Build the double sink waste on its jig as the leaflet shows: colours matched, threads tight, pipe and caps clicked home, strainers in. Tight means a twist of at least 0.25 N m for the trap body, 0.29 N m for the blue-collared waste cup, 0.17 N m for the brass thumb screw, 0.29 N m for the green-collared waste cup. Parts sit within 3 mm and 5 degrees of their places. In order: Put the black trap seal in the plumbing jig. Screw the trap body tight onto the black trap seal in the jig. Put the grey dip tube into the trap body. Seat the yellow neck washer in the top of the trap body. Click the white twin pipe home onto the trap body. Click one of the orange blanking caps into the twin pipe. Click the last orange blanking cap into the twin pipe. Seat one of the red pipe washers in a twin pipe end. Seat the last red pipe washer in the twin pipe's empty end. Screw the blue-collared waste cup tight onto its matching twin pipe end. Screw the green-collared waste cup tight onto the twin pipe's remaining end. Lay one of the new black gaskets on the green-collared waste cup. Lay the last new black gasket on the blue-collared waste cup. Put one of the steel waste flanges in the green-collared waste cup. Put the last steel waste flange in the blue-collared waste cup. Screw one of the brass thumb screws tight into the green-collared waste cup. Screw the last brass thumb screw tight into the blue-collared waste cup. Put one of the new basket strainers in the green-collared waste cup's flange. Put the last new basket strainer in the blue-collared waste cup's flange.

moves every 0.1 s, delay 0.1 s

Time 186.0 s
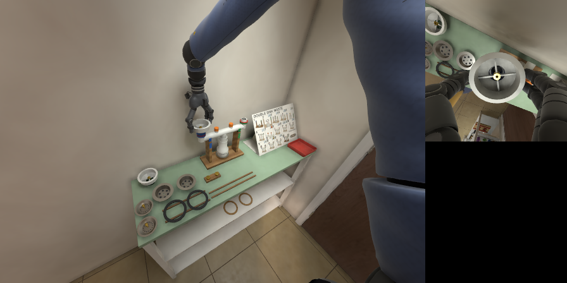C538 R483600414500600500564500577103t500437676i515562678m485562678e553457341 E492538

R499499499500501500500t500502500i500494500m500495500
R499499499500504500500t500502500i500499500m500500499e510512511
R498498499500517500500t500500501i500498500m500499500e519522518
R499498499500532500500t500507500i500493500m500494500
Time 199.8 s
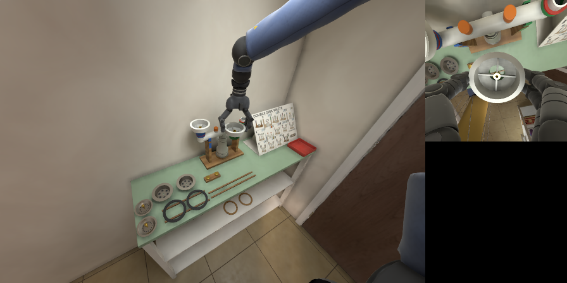C538 R534598410499600499597501525097t500438677i515558678m485557678e601461334 E492538

R545488546501484499500e531537518
R542488544501487498500e525538520
R536490540501490498500e517536520
R526491531501494499500e509527517
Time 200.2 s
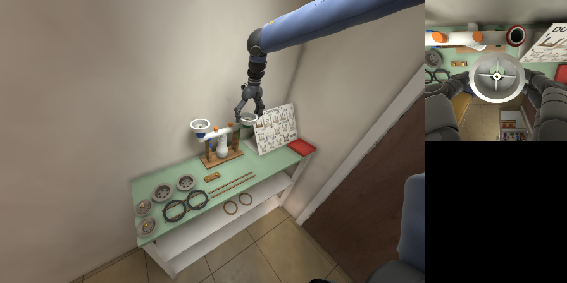C538 R552594429499600500590501544097t500438677i515558678m485557678e613475340 E492538

R516493520500497499500e500516512
R507495509
hold
R499498499501500499500
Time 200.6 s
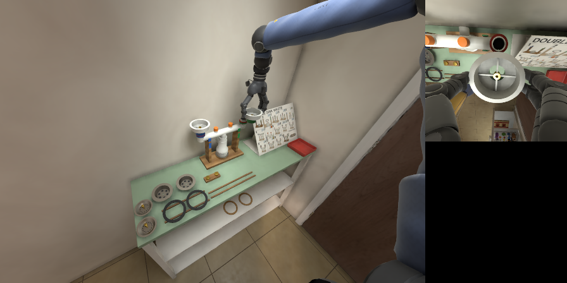C538 R557593434499600499588501547097t500438677i515558678m485557678e614479342 E492538

hold
hold
hold
hold
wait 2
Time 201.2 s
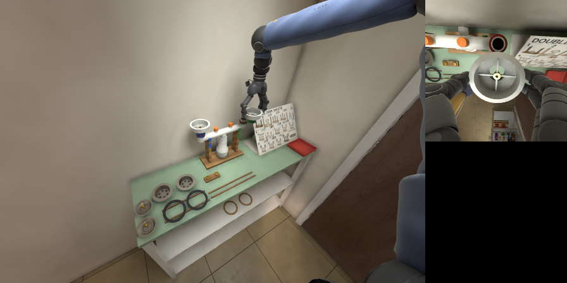C538 R557593435500600500588500547097t500438677i515558678m485557678e614479342 E492538

hold
R497498498
hold
hold
hold
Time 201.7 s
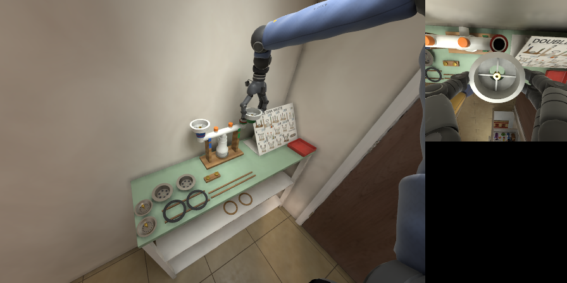C538 R557593435500600500588500547097t500438677i515558678m485557678e614479342 E492538

R493498511
R486499524500500501500
R482500529499500502500
R484500527
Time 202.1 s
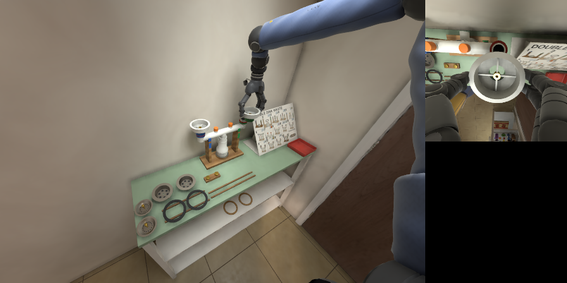C538 R553593442499600499588501547097t500438677i515558678m485557678e606481348 E492538

R489502519
R493505511501500501500
R497509504
R499511501
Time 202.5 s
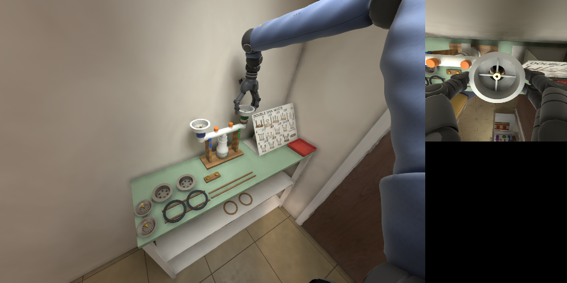C538 R549595449497600498588503547097t500438677i515558678m485557678e601484352 E492538

R499508499
hold
hold
R498498498500517500500
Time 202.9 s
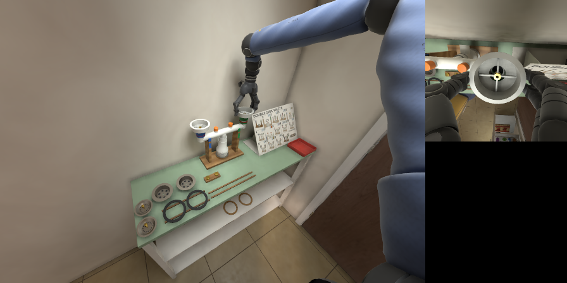C538 R549598450497600499588503547096t500439676i515557678m485557678e601485353 E492538

R498498499500535500500
R498499499500544499500
R498499499500548499500
R498499499500550500500
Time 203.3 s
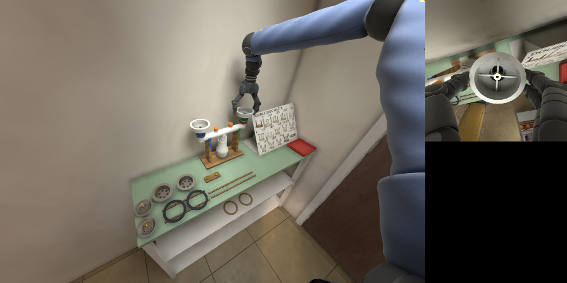C538 R549599450497600500600503497096t500439676i515558678m485558678e605491354 E492538

R499498499500550500500
R499499499500550500500
R499499499500550500500
R499499498500549500500
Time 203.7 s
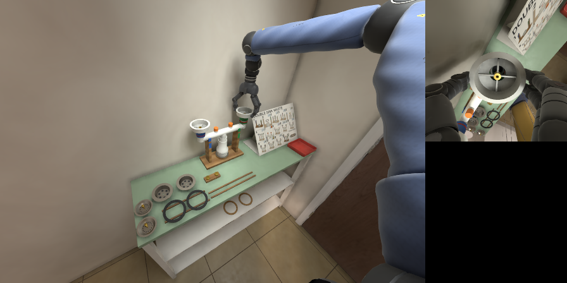C538 R549599450498600502571503429096t500439676i515558678m485557678e609497356 E492538

R498499499500549500500
R499499499500549500500e496511507
R499499498499550500500
R499499498500550500500
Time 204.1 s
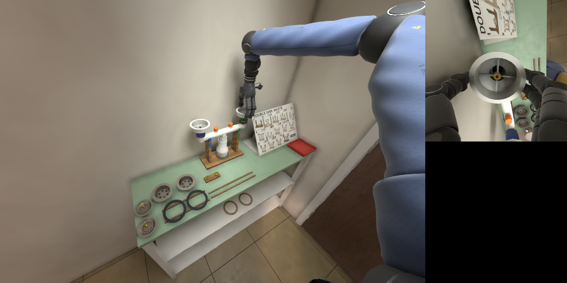C538 R549599450500600503504503400096t500438676i515557678m485557678e609502358 E492538

R499499498500548500500e496509506
R499499498500547500500e493503505
R499498498500547500500e492501504
R499498498500548501500e492500504
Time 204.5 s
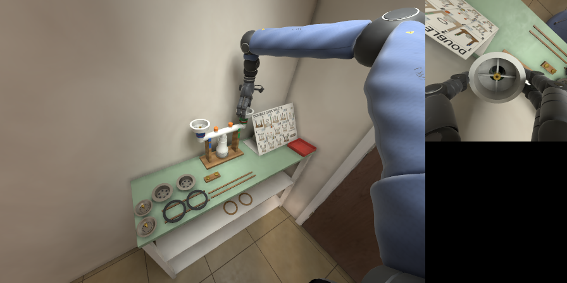C538 R550599450502600502436503423096t500438676i515557678m485557678e609503359 E492538

R499499498499548501500e492500503
R499499498499547500500e491501504
R499498498500547500500e493501504
R499498498500547501500e495501503
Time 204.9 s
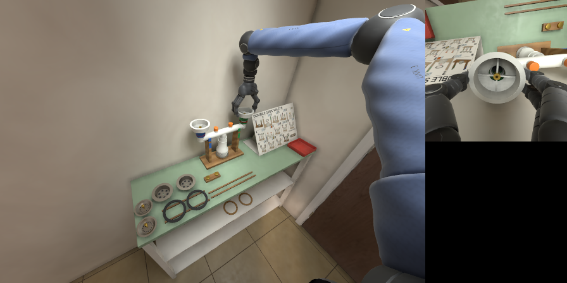C538 R550599450503600500401503484096t500438676i515557678m485556678e606501359 E492538

R499499497500547501500e496502503
R499498497500548501500e496503503
R499498498500548501500e497504503
R499498498500547501500e499505503
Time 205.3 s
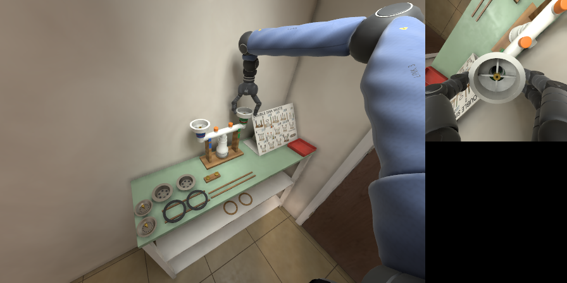C538 R550599450503600498415503553096t500438676i515557678m485556678e605501359 E492538

R498498497500547501500e500504502
R498499497501547501500e501505502
R498498498501547501500e502506502
R498498498500541501500
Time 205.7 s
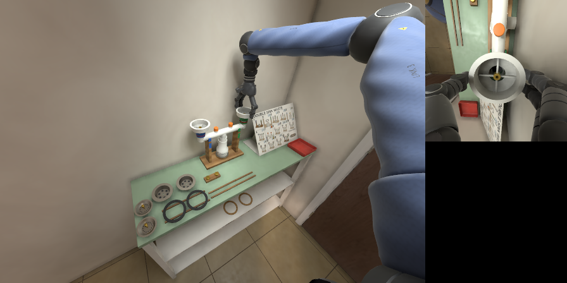C538 R550599450501600497471503596096t500438676i515557678m485557678e606501359 E492538

R498499498500523500500
R499498498501507500500e500502501
hold
hold
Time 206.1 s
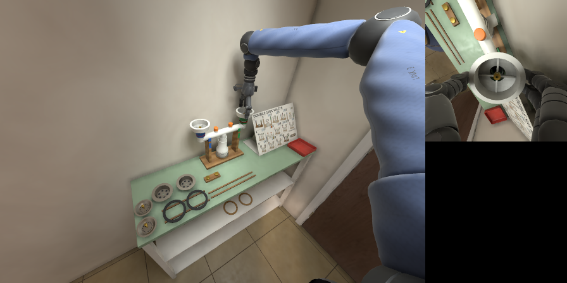C538 R550599449500600497500503600096t500438676i515557678m485557678e607502359 E492538

R499498498502499500500t500507500i500494500m500494500e501499499
R498498498504499500500t500502500i500499500m500499500e504496497
R498498497t500499500i500501500m500501500
R499498498502496500500t500497500i500502500m500502500
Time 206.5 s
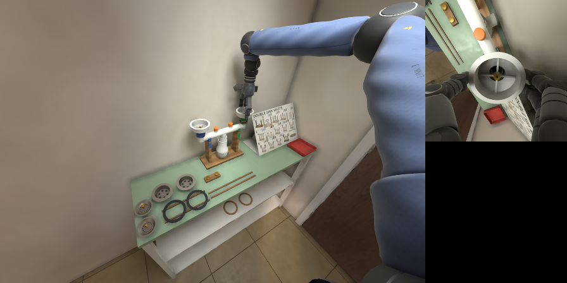C538 R550599449500600499500501600098t500438676i515558678m485558678e608500358 E492538

R499497498501481499500t500496500i500503500m500503500
R499496498501466499500t500494500i500506500m500506500
R499497499501456500500t500497500i500507500m500507500e495491498
R500498499501452500500m500506500
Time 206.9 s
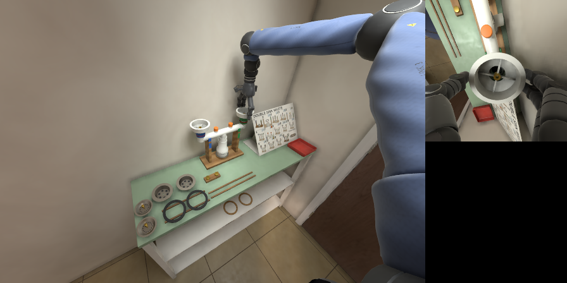C538 R550599449500600500466500594107t500433676i515563678m485563678e607497357 E492538

R500497499501451500500i500502500m500502500
R500497499500451500500e492492499
R499498500500450500500i500499500m500499500
R499498500500450499500e489489498
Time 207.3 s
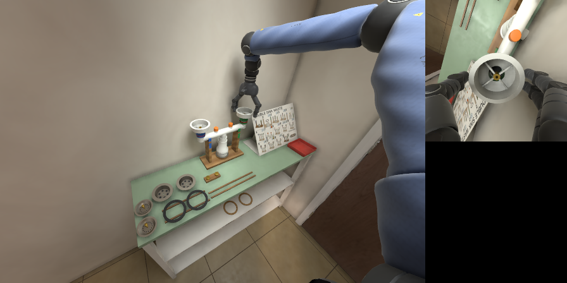C538 R550599450500600500411500546111t500433676i515566678m485566678e605492355 E492538

R499498499501451499500
R499498499501451500500e489488498
R499498499500451500500
R499498499500450500500
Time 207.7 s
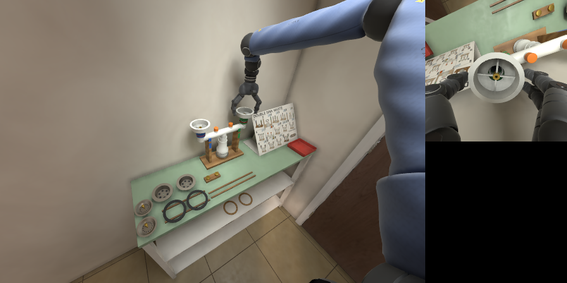C538 R550599450499600500404499472110t500433676i515566678m485566678e601486353 E492538

R499498500501449500500e486489499
R499498500501449499500
R497497499501449499500
R497498499500449500500
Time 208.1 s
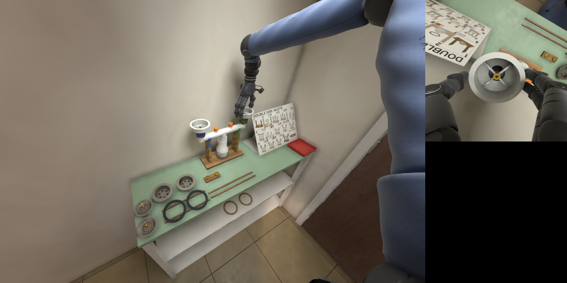C538 R550598451500600500450500413110t500433676i515566678m485566678e595479351 E492538

R498499498500451500500e491497501
R499498499501453500500e497502503
R499498499501453500500e498505504
R498498498500453500500e497505504
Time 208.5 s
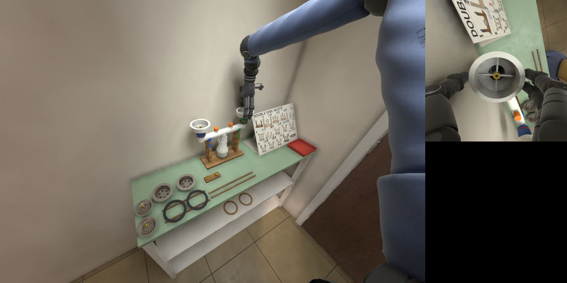C538 R550599451500600500522500402110t500433676i515566678m485566678e593477350 E492538

R498499498500453500500e497504504
R498498498500453500500e498504504
R498498498501453499500e498504504
R498499498501453499500e498504503
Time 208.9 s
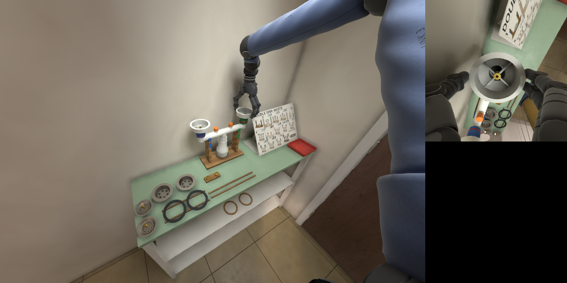C538 R549599450500600499580500441110t500433676i515566678m485566678e593477351 E492538

R499498497500453500500e498504503
R499498497500453500500e498504503
R499498498500453500500e499504503
R499499498500468500500
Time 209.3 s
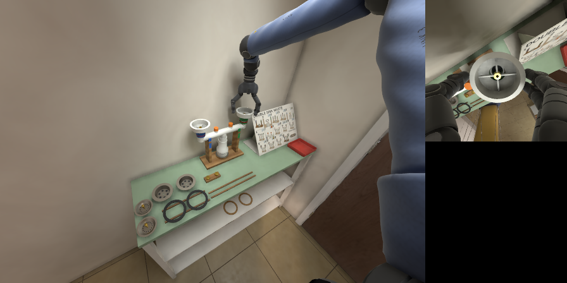C538 R549598450500600500600500508110t500433676i515566678m485566678e593477350 E492538

R499498498500487500500
hold
R498498499
hold
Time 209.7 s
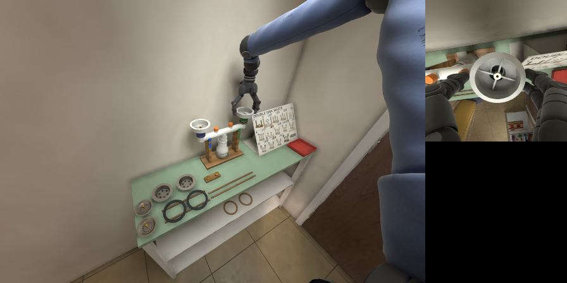C538 R549599450500600500596500528110t500433676i515566678m485566678e593476350 E492538

hold
R500499499t500505500i500495500m500495500e502509505
R500499499501501499500e504511506
Ri500495500m500495500e502509506
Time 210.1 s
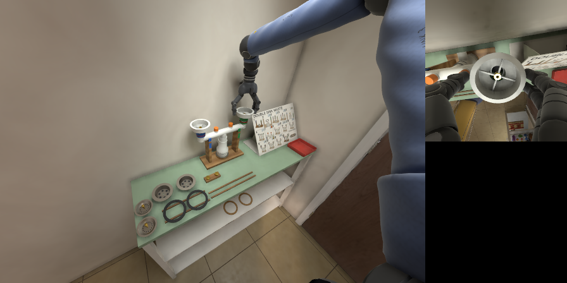C538 R549599450501600500596499527104t500436676i515562678m485563678e594478351 E492538

R499498499500501500500t500503500i500495500m500495500
Ri500494500m500499500
R499498498500504500500t500502500i500499500
R499498499500518500500t500500501i500498500m500497500
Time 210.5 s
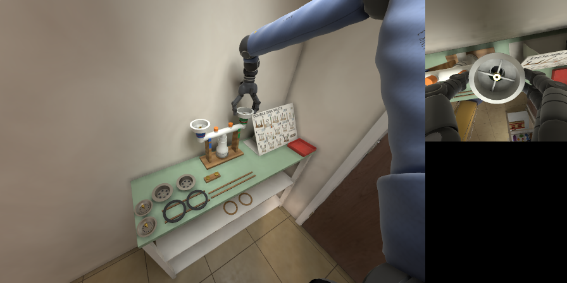C538 R549599450500600500597500525100t500438676i515560678m485562678e595479351 E492538

R499498499500533500500t500504501i500495501m500494501
R499499499500544500500t500508501i500492501m500491501
R499499499500549500500t500509500i500491500m500491500
R499498499500551500500t500510500i500491500m500491500
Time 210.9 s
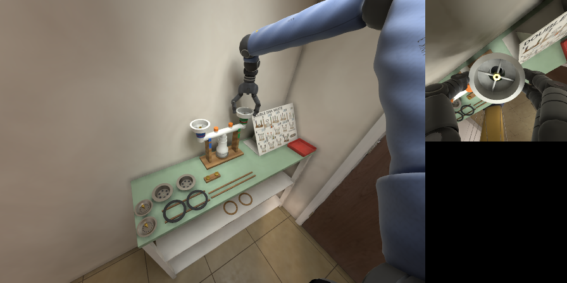C538 R549599450500600500594500465097t500439677i515558678m485559678e599485353 E492538

R499498499500552500500e504518509
R499498499500551500500
R499498499499550500500
R499498500499550500500
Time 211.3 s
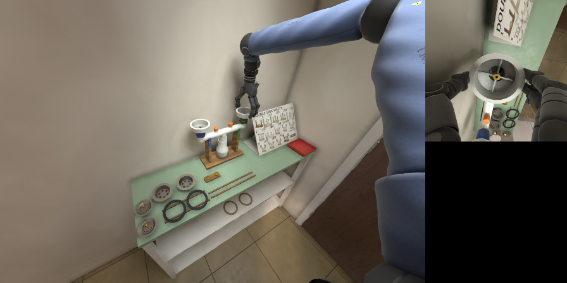C538 R550599451500600500542500409097t500439677i515558678m485559678e603491355 E492538

R499498499500549500500e502515507
R499498499500549500500
R499498499499549500500
R500498499499549500500
